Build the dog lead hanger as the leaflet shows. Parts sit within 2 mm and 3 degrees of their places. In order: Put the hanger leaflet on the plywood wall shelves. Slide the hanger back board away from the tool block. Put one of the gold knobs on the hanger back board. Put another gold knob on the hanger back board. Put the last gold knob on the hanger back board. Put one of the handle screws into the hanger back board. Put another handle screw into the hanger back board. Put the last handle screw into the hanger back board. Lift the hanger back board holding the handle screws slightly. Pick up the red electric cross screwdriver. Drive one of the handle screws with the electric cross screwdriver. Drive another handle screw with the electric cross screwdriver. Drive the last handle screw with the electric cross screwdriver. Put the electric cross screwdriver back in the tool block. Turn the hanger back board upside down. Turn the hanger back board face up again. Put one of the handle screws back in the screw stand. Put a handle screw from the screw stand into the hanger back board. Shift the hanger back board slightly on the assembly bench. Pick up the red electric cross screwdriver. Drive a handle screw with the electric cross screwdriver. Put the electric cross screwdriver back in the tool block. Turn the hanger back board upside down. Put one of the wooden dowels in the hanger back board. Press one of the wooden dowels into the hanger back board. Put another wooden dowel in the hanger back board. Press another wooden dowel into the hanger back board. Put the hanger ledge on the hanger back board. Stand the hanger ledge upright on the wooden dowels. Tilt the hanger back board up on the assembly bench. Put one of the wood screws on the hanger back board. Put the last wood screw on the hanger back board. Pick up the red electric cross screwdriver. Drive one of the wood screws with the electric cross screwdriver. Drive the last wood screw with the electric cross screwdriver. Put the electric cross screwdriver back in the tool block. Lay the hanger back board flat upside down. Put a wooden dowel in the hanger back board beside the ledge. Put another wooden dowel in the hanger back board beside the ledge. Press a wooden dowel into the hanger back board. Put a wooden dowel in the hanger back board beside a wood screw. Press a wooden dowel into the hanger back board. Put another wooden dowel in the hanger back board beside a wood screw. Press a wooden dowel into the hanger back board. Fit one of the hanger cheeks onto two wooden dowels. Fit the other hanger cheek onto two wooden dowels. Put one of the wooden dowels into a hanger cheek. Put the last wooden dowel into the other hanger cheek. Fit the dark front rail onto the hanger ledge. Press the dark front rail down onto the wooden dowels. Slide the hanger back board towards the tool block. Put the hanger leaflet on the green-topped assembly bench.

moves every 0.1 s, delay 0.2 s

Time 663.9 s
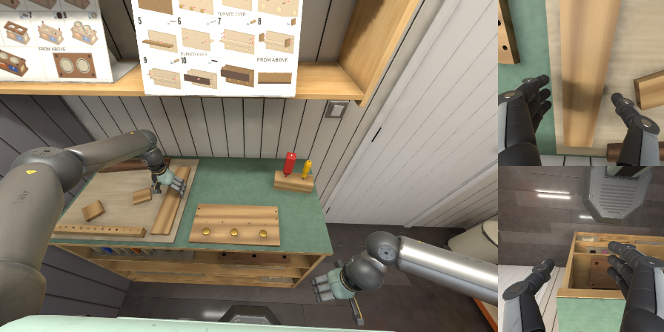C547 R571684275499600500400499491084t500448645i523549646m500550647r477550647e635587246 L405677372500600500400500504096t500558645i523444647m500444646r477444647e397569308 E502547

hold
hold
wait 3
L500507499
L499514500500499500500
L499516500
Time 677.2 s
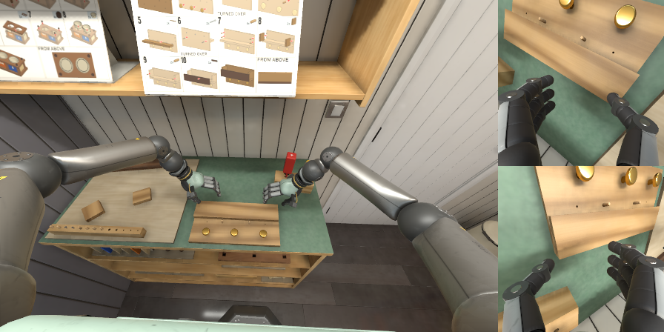C547 R529671356450587503413450505084t500448645i523549646m500550647r477550647e599596290 L452667360541591499412540475083t500551645i523450647m500450647r477451646e389567302 E502547

L485502502506513495500
L489507502505511495500
L493513500504507497500
L498514499
R501499498 L500509499
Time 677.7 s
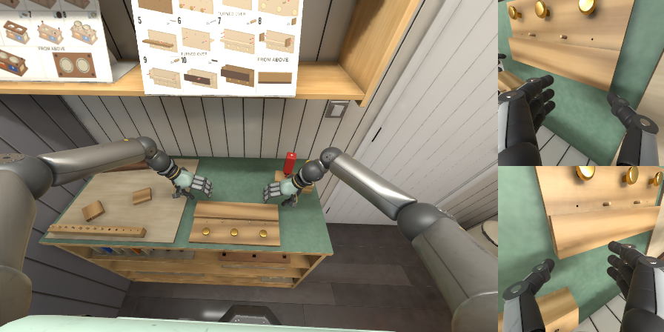C547 R529672356450587503413450505084t500448645i523549646m500550647r477550647e599596290 L444668362549587497413550503083t500551645i523450647m500450647r477451646e387567301 E502547

L501502499500500500500
hold
hold
hold
hold
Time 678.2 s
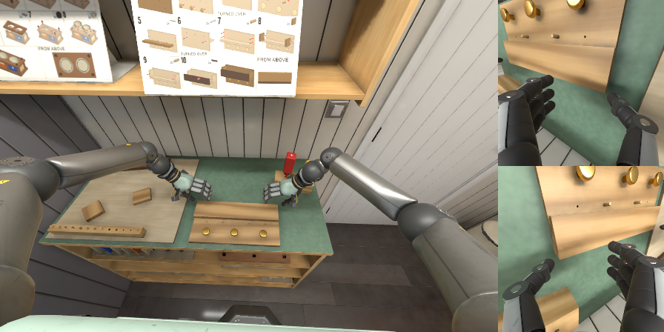C547 R529672356450587503413450505084t500448645i523549646m500550647r477550647e599596290 L443672362550586497414550506083t500551645i523450647m500450647r477451646e388569301 E502547

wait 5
R500498499
hold
hold
R500499498
hold
R500501499 L501500498
R499507499 L502506497
R497513498500500501500 L502513496
R497514498 L502513496
